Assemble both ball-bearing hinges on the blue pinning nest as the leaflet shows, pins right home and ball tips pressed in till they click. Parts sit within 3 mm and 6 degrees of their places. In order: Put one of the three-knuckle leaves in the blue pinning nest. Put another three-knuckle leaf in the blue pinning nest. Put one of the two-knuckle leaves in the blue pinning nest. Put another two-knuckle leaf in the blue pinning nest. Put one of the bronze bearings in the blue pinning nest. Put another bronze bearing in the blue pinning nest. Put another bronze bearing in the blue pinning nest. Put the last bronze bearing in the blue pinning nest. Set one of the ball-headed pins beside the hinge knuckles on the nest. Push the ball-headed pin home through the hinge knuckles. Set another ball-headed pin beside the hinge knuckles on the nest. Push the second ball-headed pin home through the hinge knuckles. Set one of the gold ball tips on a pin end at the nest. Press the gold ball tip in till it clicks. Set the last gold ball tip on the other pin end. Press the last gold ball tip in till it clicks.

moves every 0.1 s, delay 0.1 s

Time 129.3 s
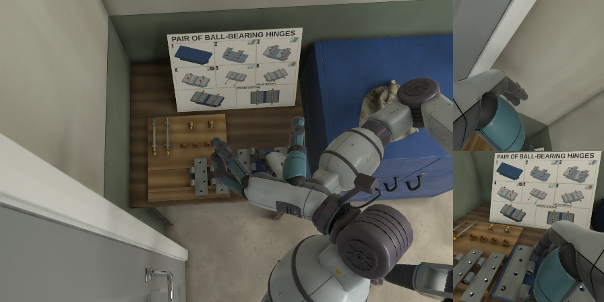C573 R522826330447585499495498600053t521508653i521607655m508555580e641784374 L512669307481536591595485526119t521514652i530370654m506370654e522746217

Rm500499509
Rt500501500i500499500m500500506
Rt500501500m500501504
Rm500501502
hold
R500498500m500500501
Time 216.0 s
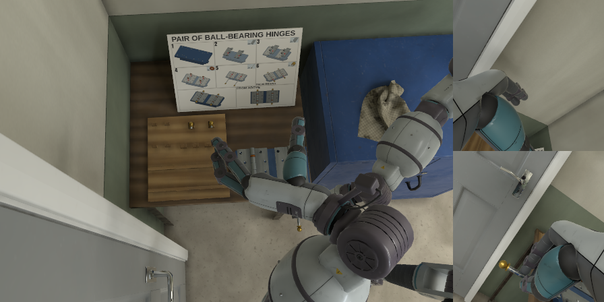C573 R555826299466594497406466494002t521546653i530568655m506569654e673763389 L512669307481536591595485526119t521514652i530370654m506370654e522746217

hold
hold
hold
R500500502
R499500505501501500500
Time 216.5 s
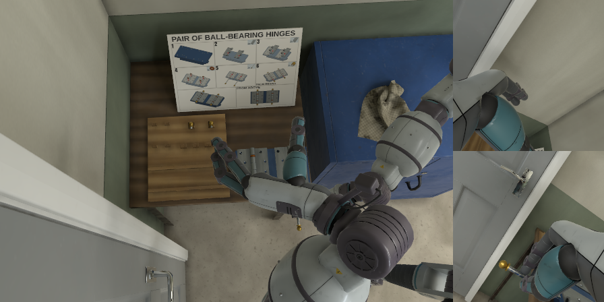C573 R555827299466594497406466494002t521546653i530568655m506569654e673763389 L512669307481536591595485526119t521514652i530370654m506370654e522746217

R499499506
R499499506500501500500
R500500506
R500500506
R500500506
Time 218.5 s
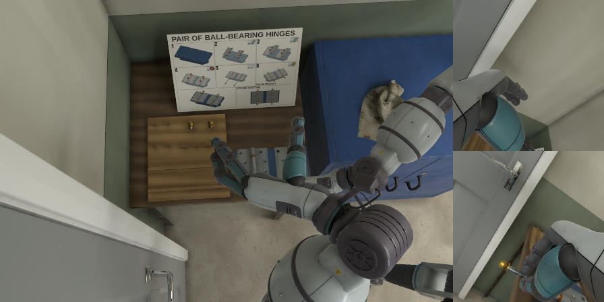C573 R554827311466594498406466495002t521546653i530568655m506569654e676753393 L512669307481536591595485526119t521514652i530370654m506370654e522746216

R500500506
R500500506
R500500506
Rt504517495m500494497
hold
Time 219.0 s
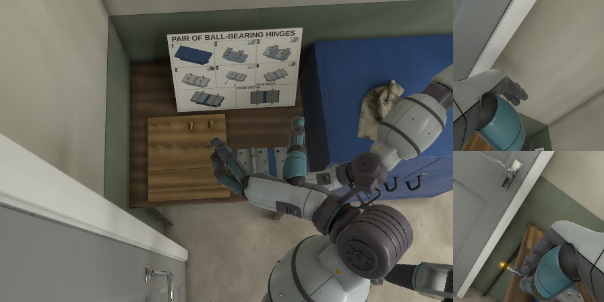C573 R554827314466594498406466494002t521546653i530568655m506569654e677750394 L512669307481536591595485526119t521514652i530370654m506370654e522746216

hold
Rt502509497i500493498m500496498
Rt500501500i500499500m500499500
Rt500499500i500501500m500501500
hold
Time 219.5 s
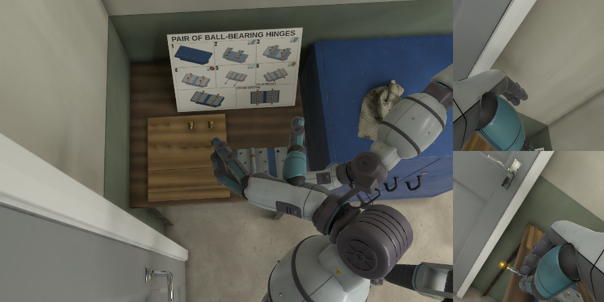C573 R554827315466594498406466494003t521546654i531569656m506570654e678750394 L512669307481536591595485526119t521514652i530370654m506370654e522746216

Rt500499499i500501499m500501499
Rm500501500
Rt500495500i500504500m500505500
Rt500492500i499510500m500508500
Rt500493500i499508500
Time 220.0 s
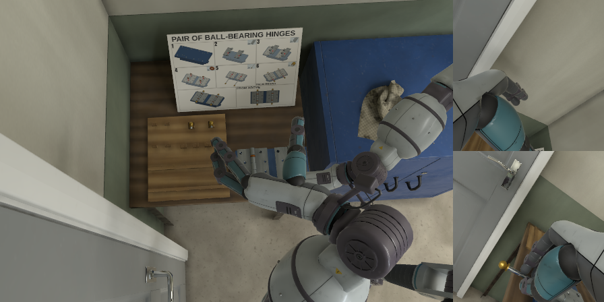C573 R554827315466594498406466495007t521544653i530571655m506572654e678750394 L512669307481536591595485526119t521514652i530370654m506370654e522746216

hold
Rt500499500i500501500
hold
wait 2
R500500497
R500500490
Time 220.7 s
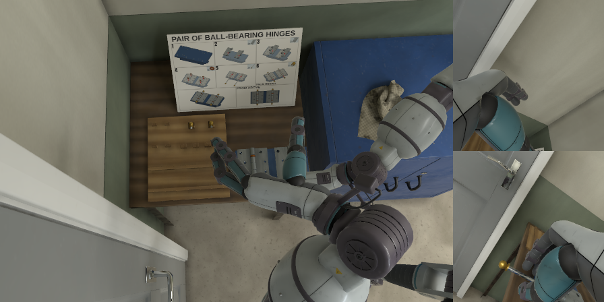C573 R554827315466594498406466495022t521536653i530579655m506579654e678750394 L512669307481536591595485526119t521514652i530370654m506370654e522746216

R501500480
R502500471
R502500464
R502500461e486533487
R503501465
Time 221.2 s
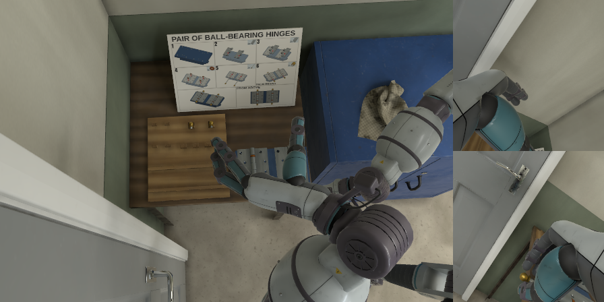C573 R554827302466594498406466495022t521536653i530579655m506579654e675760390 L512669307481537591595485526119t521514652i530370654m506370654e522746216

R506502475
R511503486
R514504496
R512504505
R506503512
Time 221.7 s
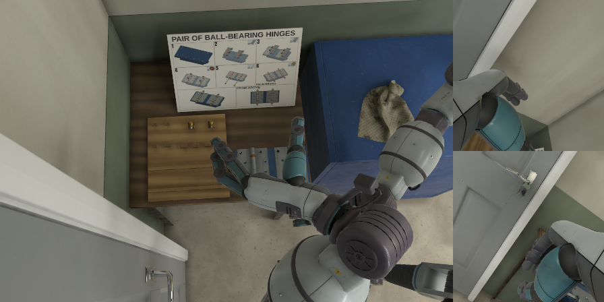C573 R559828293466594498406466495022t521537653i530579655m506579654e673769386 L512669307481536591595485526119t521514652i530370654m506370654e522746217

R500501518
R498501523
R498500527
R499500528
R499500525
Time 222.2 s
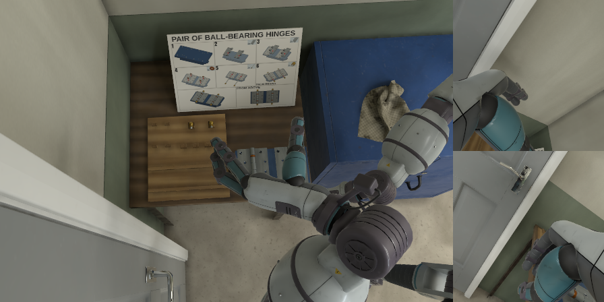C573 R559829304466594498406466495022t521537653i530579655m506579654e677759390 L512669307481536591595485526119t521514652i530370654m506370654e522746217

R499500520
R500500513
hold
hold
R499500500
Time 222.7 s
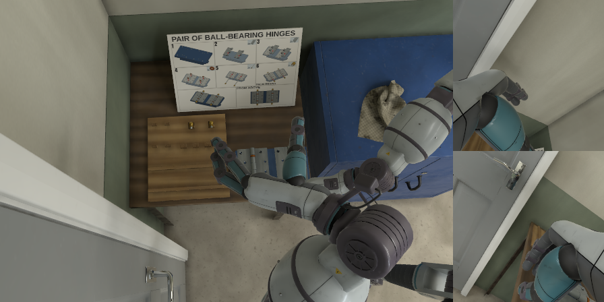C573 R559829311466594498406466495022t521537653i530579655m506579654e680751393 L512669307481536591595485526119t521514652i530370654m506370654e522746217

hold
R500500501
R500500503
R500500504
R500500505
R500500505
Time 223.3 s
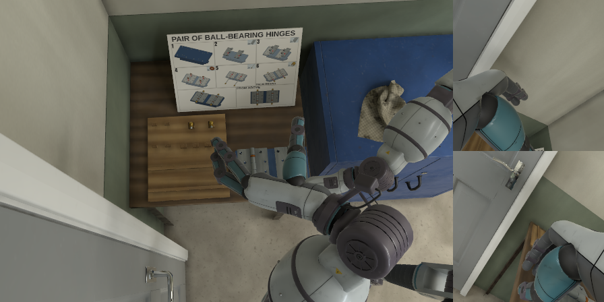C573 R559829312466594498406466495022t521537653i530579655m506579654e680751393 L512669307481536591595485526119t521514652i530370654m506370654e522746217

R500500505
R500500500
Rm500500501
hold
hold
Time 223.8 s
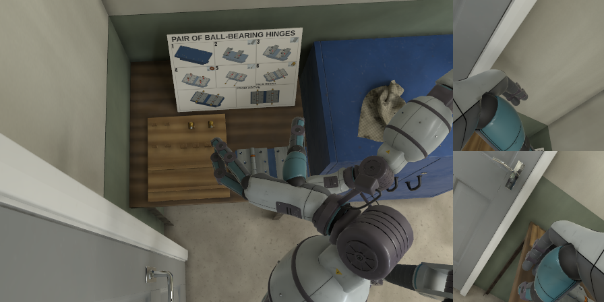C573 R559829313466594498406466494022t521537653i530579655m506579654e680750393 L512669307481536591595485526119t521514652i530370654m506370654e522746217

hold
Rm499500500
hold
R500495497
R500487494
R500482494
